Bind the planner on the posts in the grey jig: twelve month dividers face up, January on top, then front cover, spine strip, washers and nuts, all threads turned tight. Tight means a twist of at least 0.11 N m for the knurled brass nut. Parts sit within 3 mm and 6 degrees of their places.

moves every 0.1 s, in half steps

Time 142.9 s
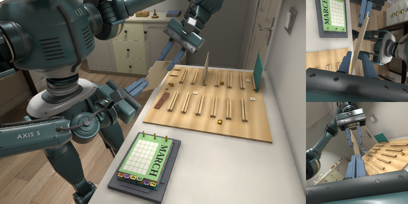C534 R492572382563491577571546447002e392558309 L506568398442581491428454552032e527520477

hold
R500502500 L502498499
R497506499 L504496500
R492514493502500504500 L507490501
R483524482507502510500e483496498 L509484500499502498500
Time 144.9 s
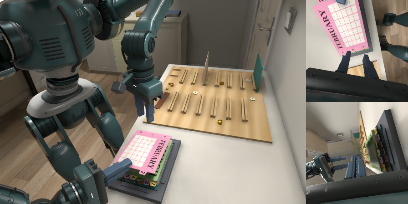C534 R481606338576508564496600492002e381553307 L492594368500600500435500576032e513511435

hold
hold
R502504508
R504506516
R504512520502498499500
R505514518
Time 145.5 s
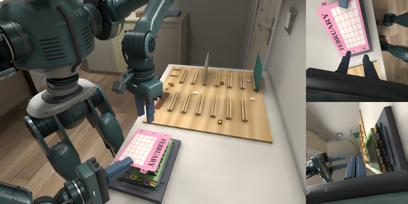C534 R481608341576508564497600492002e382554307 L492594368500600500435500576032e514512435

R505514513
R504512507
R502510504
R501506502498500501500
R500504500
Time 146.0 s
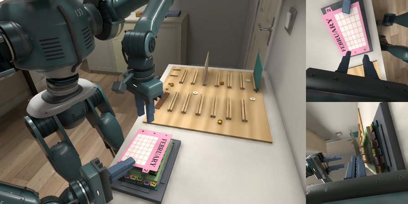C534 R482611343576508565497600492002e384557308 L492594368500600500435500576032e514512435

R499504498498500501500
R500506500496500502500
R500504500495500503500
hold
R500500500
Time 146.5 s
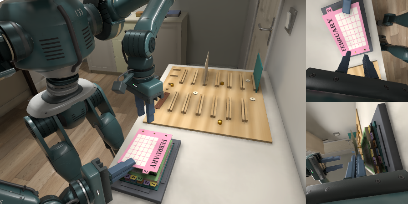C534 R482612343576511564495599489002e384556307 L492594368500600500435500576032e514512435

hold
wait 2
R501500502
hold
R503500501
R501500502
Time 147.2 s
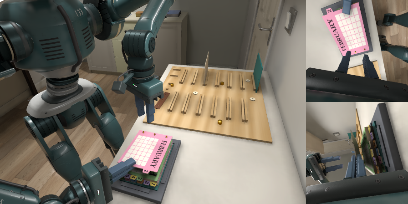C534 R482612343576511564495599489002e384556308 L492594368500600500435500576032e514512435

hold
hold
hold
R500500500498500501500 L509500518500498500500
R501500502494500501531 L523498538500494500500
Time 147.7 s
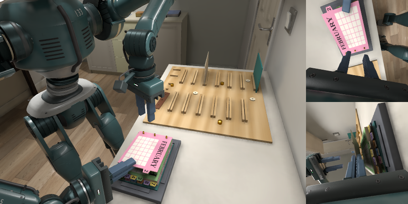C534 R482612343576511564495599489002e384556308 L492594369500600500435500576032e514511436

R502498504494500501500 L541496569500490500500
R501500502495500503500 L555496595500486500500
L565496613500484500500
L568494618500482500500
R500500500 L569494620500482500500
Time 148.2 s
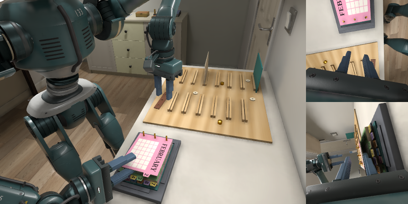C534 R482612344575515564494599485033e384555307 L508592397500600499424500565032e522509462

L569494620502484499500
L569496620503484501500e506530638
L568496618503482501500e501560642
L569496620502482499500e489574640
R498500496 L571496623502482499500e472574635
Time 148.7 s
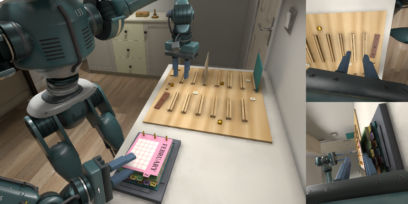C534 R482612344575514564494599485033e384555307 L525591428500600499415500553032e523520499

R492500486 L571494623502484499500e459568619
R484500474 L571494621502484499500e452566605
R477498460 L571498621502484499500e450566588
R472492452500500500507 L570500622502484499500
R473480449 L571504623503484501500
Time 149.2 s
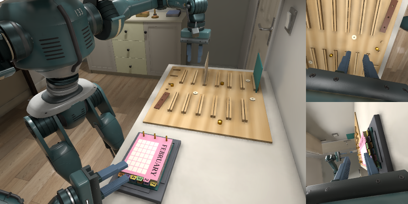C534 R477611334576515564494599485040e380553307 L542591459500600499408500540032e510537525

R474472455 L569506620503486501500
R481468465 L568506618502488499500
R486474478 L560504608502488499500
R493482488 L548504585502490499500
L533502557502494499500
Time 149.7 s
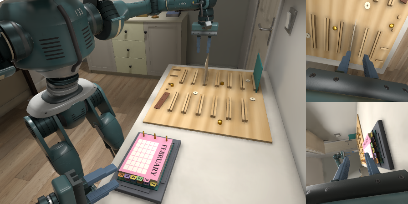C534 R473604328576514564494599485040e375549307 L556592486500600499405500531032e500545534

R499498498 L518500529
hold
R500500500
hold
L502500499
hold
L504504498
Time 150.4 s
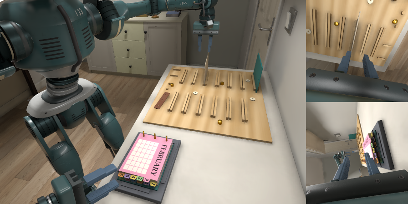C534 R473604328576514564494599485040e375549307 L558592488500600500405500530032e500545534

L507508496
L512518496
L517530493
L517540493
L512542493
